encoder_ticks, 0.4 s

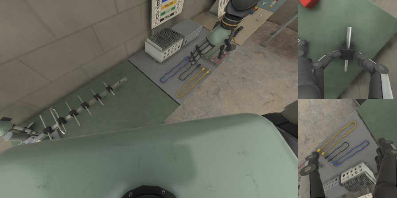R joints -31 131 35 113 -72 30 51, 473 -346 348, 0 0 -100, 0 100 0, 126, tips 0 -75 145, 23 74 147, 0 74 147, -23 74 147. L joints 79 76 -125 44 -54 30 -56, 325 780 37, -1 -3 -100, 55 83 -3, 24, tips 0 21 144, 23 -88 140, 0 -21 146, -23 -89 140. Torso joints 847. Base. Camera 115 -7 702, 43 -6 -90, -14 -99 0
1701,3535,2447,3335,1227,2389,2626,126,0,-75,145,23,74,147,0,74,147,-23,74,147,2943,2917,631,2548,1436,2389,1415,24,0,21,144,23,-88,140,0,-21,146,-23,-89,140,847,0,0,2048

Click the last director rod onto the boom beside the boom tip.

1701,3535,2447,3335,1227,2388,2626,126,0,-75,145,23,74,147,0,74,147,-23,74,147,2948,2922,633,2558,1433,2381,1415,10,0,-13,125,23,-78,145,0,30,110,-23,-88,141,847,0,0,2048
